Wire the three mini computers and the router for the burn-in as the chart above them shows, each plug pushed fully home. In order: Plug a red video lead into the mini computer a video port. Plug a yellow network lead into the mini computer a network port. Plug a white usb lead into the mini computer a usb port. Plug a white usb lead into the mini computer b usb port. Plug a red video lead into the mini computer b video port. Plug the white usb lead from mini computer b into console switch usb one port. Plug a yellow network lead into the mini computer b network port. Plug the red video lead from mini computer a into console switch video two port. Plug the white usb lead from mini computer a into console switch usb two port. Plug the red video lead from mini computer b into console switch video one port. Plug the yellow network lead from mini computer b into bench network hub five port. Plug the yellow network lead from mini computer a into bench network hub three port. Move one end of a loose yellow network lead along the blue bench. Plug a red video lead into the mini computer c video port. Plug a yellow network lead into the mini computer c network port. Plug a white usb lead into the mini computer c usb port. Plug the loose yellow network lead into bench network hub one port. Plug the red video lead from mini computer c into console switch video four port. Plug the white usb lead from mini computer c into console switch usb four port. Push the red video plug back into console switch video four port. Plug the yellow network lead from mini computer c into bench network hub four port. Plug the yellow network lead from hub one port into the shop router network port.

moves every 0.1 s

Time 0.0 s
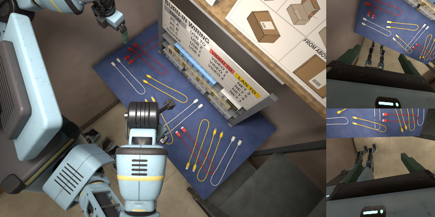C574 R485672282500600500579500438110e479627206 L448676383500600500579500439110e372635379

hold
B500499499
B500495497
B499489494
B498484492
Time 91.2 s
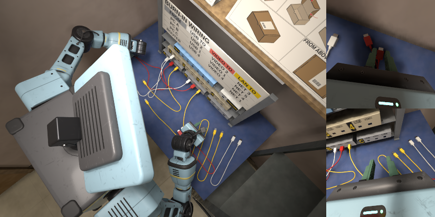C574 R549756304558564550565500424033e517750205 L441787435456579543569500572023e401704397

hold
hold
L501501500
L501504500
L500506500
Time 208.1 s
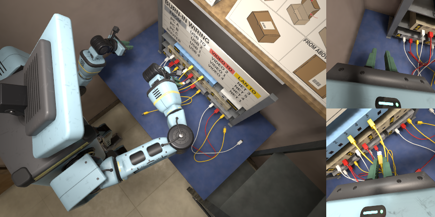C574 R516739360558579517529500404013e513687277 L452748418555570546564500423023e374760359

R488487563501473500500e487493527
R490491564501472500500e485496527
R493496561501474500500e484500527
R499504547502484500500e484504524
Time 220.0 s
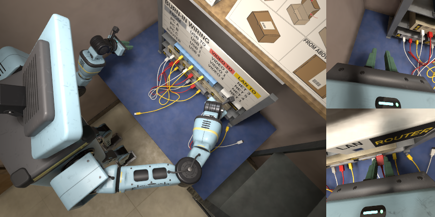C574 R572760333538587532565500424019e519693247 L452748418555570546564500423023e374759359

R508501506
R509501507
R509501508
R508501506
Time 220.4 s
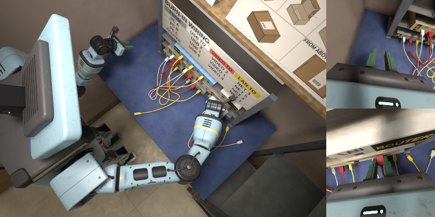C574 R573760334537587532565500424019e518693250 L451747418555570546564500423023e374759359

hold
hold
R503501502e501496498
R499501499501500499511
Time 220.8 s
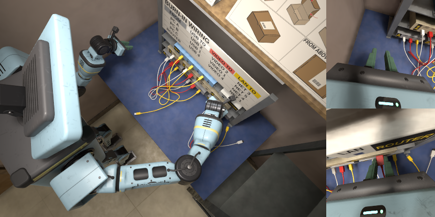C574 R573760334538587532565500424020e519693249 L452748418555570546564500423023e374760359

R498501498
hold
hold
R498499498
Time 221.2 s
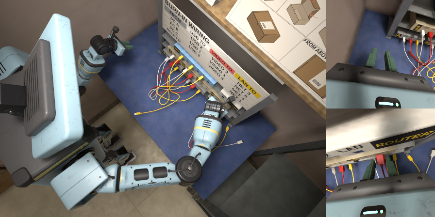C574 R573760333538587533565500424030e519692248 L452748418555570546564500423023e374759359

R492494494
R483487487
R473483477
R464483470
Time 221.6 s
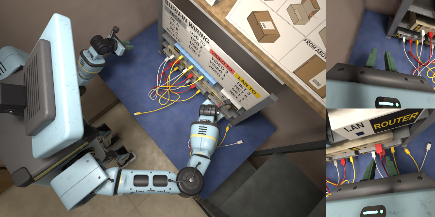C574 R566755328538587532565500424030e519689239 L452748418555570546564500423023e374759359

R460486468
R460489469e493491460
R467493474e493492468
R476496481
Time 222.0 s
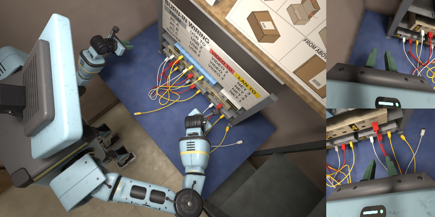C574 R549750313538586533565500424030e517686221 L452748418555570546564500423023e374759359

R487500490
hold
R500500500
hold
B501500500
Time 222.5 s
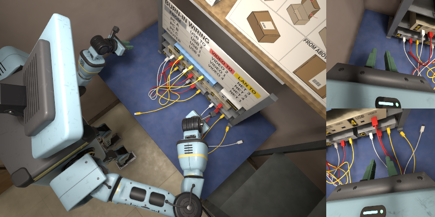C574 R547750312538587533565500424030e516686218 L452748418555570546564500423023e374759359

B510500500
B524500500
B536500499
B538500499
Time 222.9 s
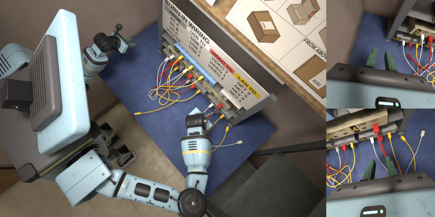C574 R553749317538586533565500424030e522686224 L458747423555570546564500423023e380759364

B530500500
hold
hold
hold
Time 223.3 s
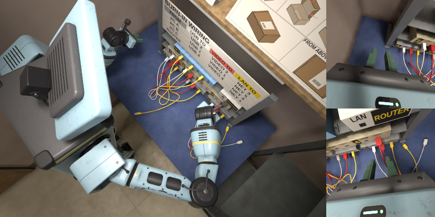C574 R560750323538587532565500424030e528686229 L465748429555570545564500423023e386759370

hold
hold
hold
hold
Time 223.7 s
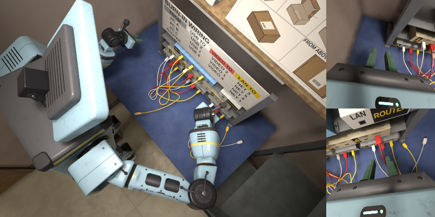C574 R559750322538587532565500424030e528686229 L464748429555570545564500423023e386759369

hold
hold
hold
R510504493500503500500
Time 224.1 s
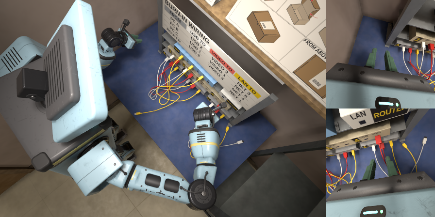C574 R559750322538587533565500424030e528686229 L464748428555570546564500423023e386759369

R520509484500506500500
R531514476500509500500
R537518472500510500500
R541520469500511500500
